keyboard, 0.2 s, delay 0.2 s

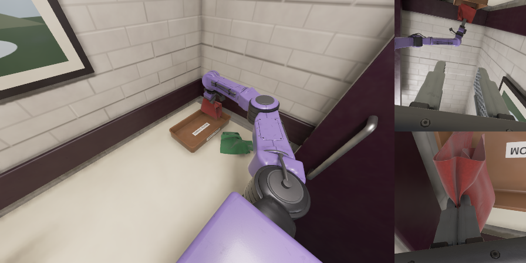R 97 516 779, 12 89 43, -62 41 -67, 5. L -513 447 -9, 64 9 76, -76 0 65, 40. Base. Head -46 46. Camera 687, 0 72 70, 100 0 0

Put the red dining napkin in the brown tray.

-
